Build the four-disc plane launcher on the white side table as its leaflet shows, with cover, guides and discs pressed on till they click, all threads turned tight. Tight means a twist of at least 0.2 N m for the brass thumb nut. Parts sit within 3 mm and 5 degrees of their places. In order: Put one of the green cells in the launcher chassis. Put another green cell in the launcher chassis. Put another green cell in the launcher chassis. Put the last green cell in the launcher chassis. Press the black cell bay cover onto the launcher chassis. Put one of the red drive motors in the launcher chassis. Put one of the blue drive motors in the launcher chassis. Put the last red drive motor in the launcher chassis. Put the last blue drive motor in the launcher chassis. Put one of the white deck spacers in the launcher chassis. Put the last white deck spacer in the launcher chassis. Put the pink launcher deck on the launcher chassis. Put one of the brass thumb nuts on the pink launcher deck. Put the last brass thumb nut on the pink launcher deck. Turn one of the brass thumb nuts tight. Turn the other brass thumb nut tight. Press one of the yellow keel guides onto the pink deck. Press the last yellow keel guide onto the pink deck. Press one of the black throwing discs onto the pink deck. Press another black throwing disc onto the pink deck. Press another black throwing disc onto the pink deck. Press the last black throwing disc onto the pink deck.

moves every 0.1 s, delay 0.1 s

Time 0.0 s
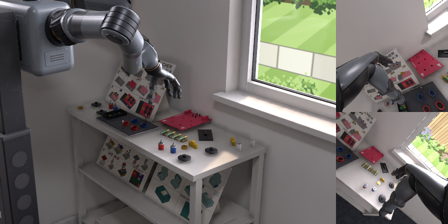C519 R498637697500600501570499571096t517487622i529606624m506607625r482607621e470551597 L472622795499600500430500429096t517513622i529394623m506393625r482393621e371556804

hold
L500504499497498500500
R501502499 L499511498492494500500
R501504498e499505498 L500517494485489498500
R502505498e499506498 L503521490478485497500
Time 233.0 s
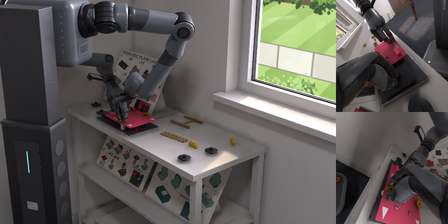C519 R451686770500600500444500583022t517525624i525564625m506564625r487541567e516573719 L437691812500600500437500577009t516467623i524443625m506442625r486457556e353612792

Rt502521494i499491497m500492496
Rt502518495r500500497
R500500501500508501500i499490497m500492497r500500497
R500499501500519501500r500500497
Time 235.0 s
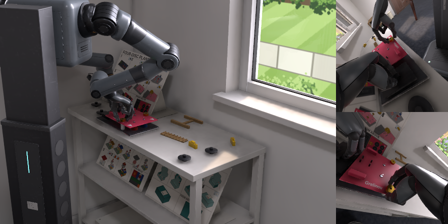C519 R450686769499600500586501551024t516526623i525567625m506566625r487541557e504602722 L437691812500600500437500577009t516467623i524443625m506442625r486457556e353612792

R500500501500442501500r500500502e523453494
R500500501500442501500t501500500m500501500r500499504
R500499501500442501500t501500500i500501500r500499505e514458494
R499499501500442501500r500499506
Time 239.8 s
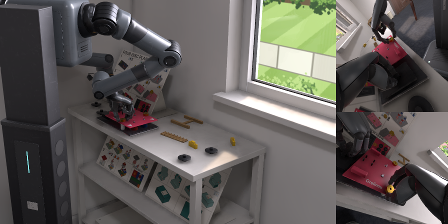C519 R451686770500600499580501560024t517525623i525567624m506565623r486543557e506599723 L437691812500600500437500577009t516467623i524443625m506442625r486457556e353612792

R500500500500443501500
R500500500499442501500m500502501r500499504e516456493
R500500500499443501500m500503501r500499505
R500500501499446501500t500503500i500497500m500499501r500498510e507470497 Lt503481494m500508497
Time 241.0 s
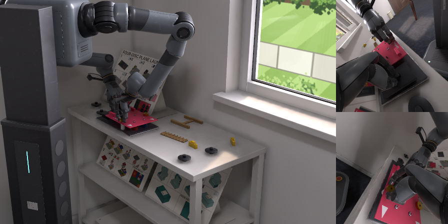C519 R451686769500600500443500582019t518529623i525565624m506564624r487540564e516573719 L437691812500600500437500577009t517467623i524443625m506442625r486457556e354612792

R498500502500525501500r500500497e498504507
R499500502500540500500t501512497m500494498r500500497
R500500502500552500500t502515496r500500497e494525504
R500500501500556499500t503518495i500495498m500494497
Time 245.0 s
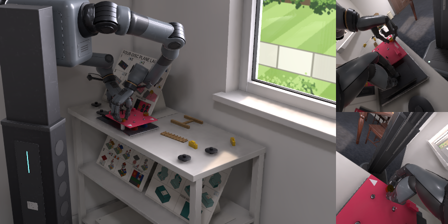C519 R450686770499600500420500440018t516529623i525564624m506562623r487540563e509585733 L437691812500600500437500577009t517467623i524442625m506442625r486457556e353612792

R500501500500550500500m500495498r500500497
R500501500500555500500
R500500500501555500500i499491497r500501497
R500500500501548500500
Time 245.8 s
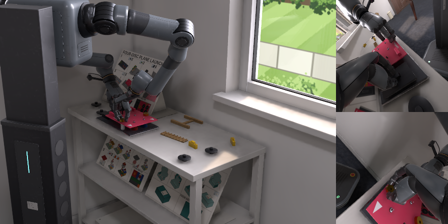C519 R451686770500600500418500557017t516529623i525564624m506562623r487541557e517577714 L437691812500600500437500577009t517467623i524443625m506442625r486457556e353612792

R500500501500530500500
R500500501500530499500e498503506
R500500501500539499500
R500501501500550499500t505519494r500501499
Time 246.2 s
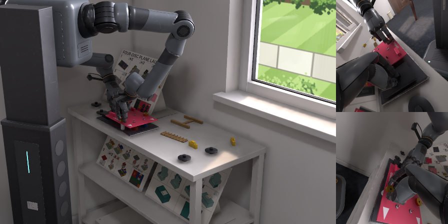C519 R451686770499600500451500587017t515528623i525563624m506561623r487542557e516572721 L437691812500600500437500577009t517467623i524443625m506442625r486457556e353612793

R500501500500555499500
R500501500501556499500e487541503
R500501501501557499500
R500501501500557499500e478546507
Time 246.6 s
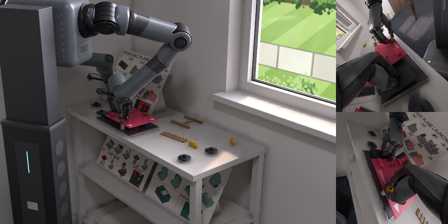C519 R451686770499600499532501595017t517529623i525564624m506561623r486543556e513585721 L437691812500600500437500577009t517467623i524443625m506442625r486457556e353612792

R500501501500557499500
R500500501500556498500t503515496i499492498m500496499e473542504
R500500501500547499500t501506499i500497499m500499499
R500501500500533499500t500499500i500501500m500501500
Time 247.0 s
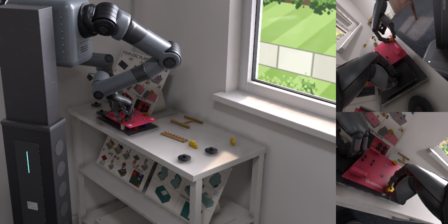C519 R451686769498600500592502540017t517529623i525564624m506561623r486543556e503604723 L437691812500600500437500577009t517467623i524442625m506442625r486457556e353612793

R501500500499509499500t500499500i500501500
R501500501499485499500t500498500i500502500m500502500e508488504
R501500502500464500500t500498500i500502500m500502500 L500504501
R500500501500450501500t500498500e524464501
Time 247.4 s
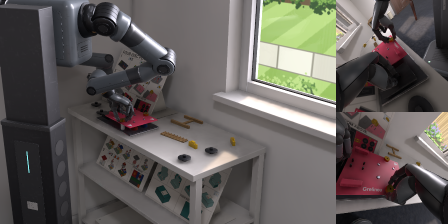C519 R450686769499600499598501519021t516527623i525566625m506563623r486543556e501607723 L437691812500600500437500577009t517467623i524442625m506442625r486457556e353612792

R501500500500444500500m500502500
R501500501500444500500m500501500e524456495
R500500501499443501500m500501500r500500501
R500500501499443501500m500502501r500499505e517456494
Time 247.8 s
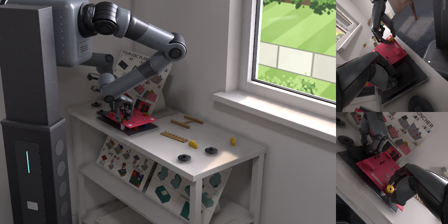C519 R451686770501600500553500585025t516525623i525568625m506565623r486543556e510591722 L437691812500600500437500577009t517467623i524443625m506442625r486457556e354612792

R500500500499443501500i500501500
R500500501499444501500t500503500i500498500m500500501r500498509e509467496
R501500500499453501500t500505500i500496500m500496501
R502501500499465501500r500499505
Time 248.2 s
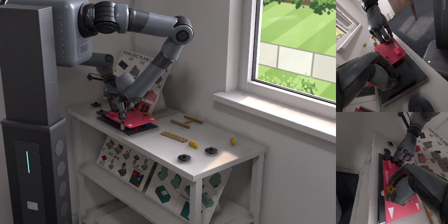C519 R451686770501600500473500596026t516525623i525568625m506567624r487541562e516575720 L437691812500600500437500577009t517467623i524443625m506442625r486457556e354612792

R501501500499480501500t500501500m500499500
Rt500506498i500498499m500499498
Rt501514496i500494498m500495497r500500497
Rt502519494i499492497m500492496
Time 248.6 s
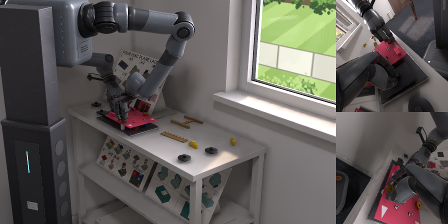C519 R451686770501600500443500582021t517527624i525565625m506565625r487540566e516573719 L437691812500600500437500577009t517467623i524443625m506442625r486457556e353612793

Rm500492497
Rt501517495i499491498r500500497
R500499502
R499499503r500500497 L499504501
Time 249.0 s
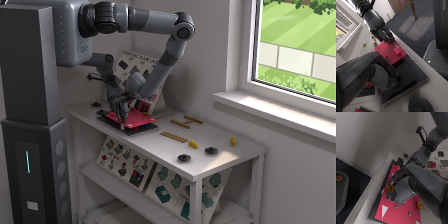C519 R451686770500600500443500582018t517529623i525564624m506564624r487541562e517573719 L437691812500600500437500577009t517467623i524443625m506442625r486457556e353612793

Rr500500497
hold
Rt501518495r500501497
hold
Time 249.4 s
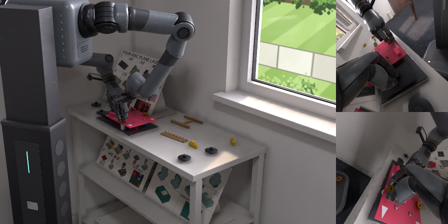C519 R451686770500600500443500582018t517529623i525564624m506563624r487541559e516573719 L437691812500600500437500577009t517467623i524443625m506442625r486457556e353612793

R499499502500505500500
R498499502500516501500m500493498r500501499e498502505
R498499503501530501500
R498499503501544500500e495518505
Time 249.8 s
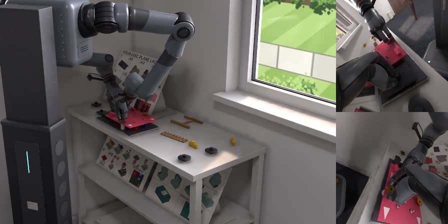C519 R451686770500600499452500587018t516529623i525563624m506564624r487542557e516573720 L437691812500600500437500577009t517467623i524443625m506442625r486457556e353612793

R499499502500553499500t504519494i500495498r500501499
R500499501500557499500e489536506
R500500501500558499500
R500500501500557499500e480543509
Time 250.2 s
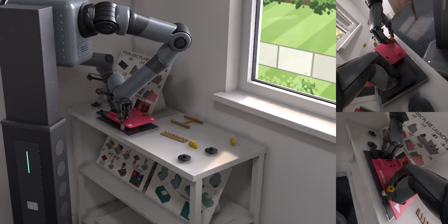C519 R450686770499600499532501595018t515529623i525563624m506564624r486543556e513584721 L437691812500600500437500577009t517467623i524443625m506442625r486457556e353612792

R500499501500557499500
R500500501500557499500e473543505
R500500500500552499500t502510497i500496499m500496498
R500499500500541498500t500501500i500499500m500499500
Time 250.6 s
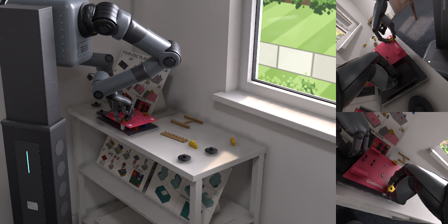C519 R450687770498600500591502541018t516529623i525564624m506564624r486543556e504601723 L437691812500600500437500577009t517467623i524442625m506442625r486457556e353612792

R500499500500522499500t500499500i500501500m500501500
R500499500500496499500t500498500i500501500m500501500e502496503
R501499500500474500500t500498500i500502500m500502500e514480505
R501499501500457500500t500497500i500502500m500502500
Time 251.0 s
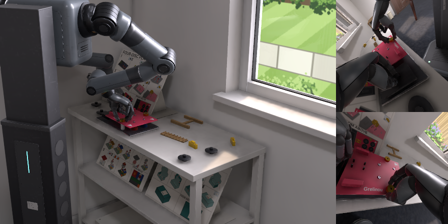C519 R450686770499600500597501524022t516527623i525566624m506566625r486543556e500608723 L437691812500600500437500577009t517467623i524442625m506442625r486457556e353612792

R500500501499447500500m500502500e525462499
R500501500499443500500
R500500500500443501500m500501500r500498504e523455494 Lt502481493i500510496
R500500500500442501500t501500500i500501500m500501500r500499505
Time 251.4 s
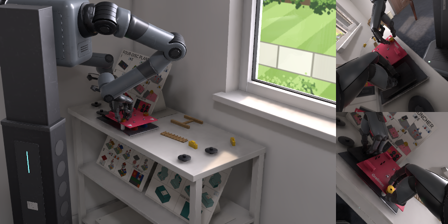C519 R450686770500600499553500585026t516525623i525568625m506568625r486543556e509594723 L437691812500600500437500577009t517467623i524443625m506442625r486457556e353612792

R500500501499443501500r500499505e514458495
R500500500499443501500r500499505
R500500500499445501500r500499504
R500500500499450501500r500499503e504484495
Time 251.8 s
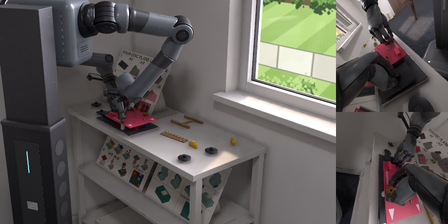C519 R450686770500600500473500596028t517524623i525568625m506569625r487541563e515577721 L437691812500600500437500577009t517467623i524442625m506442625r486457556e353612792

R500500501499454501500
R502501501499455500500
R504501500499455500500
R504500500499453500500e497519494
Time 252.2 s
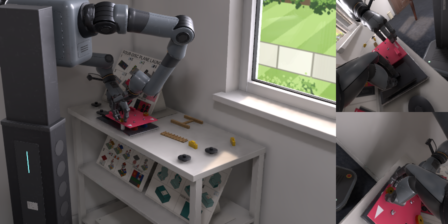C519 R450686770500600500418500557029t517523624i525568625m506569625r487540565e517576716 L437691812500600500437500577009t517467623i524442625m506442625r486457556e353612792

R501499501499449501500
R499500503499445501500r500500501
R499500502499444501500
R500500501499448500500i500496500m500495500r500500502
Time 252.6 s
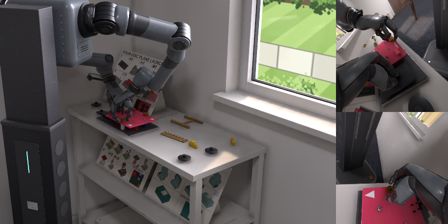C519 R450685770499600501400499494028t517524623i525568625m506569625r487540565e514583720 L437691812500600500437500577009t517467623i524442625m506442625r486457556e353612792

R500500501499459500500t499500500i500495500
R500501501499472500500t500500501m500495500
R501501501499486499500t500502500i500499500m500499500
Rt501509498i500498499m500497498r500500499
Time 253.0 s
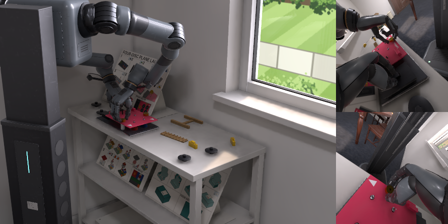C519 R450685770498600500424499436024t516524624i525564625m506564625r487540567e509585733 L437691812500600500437500577009t517467623i524442625m506442625r486457556e353612792

Rt501516496i500494498m500494497r500500497
R500500500500500500500t502518495i499492497m500493497
Rt502514496m500495498r500500497
Rt502515496i499491498m500495498r500500497
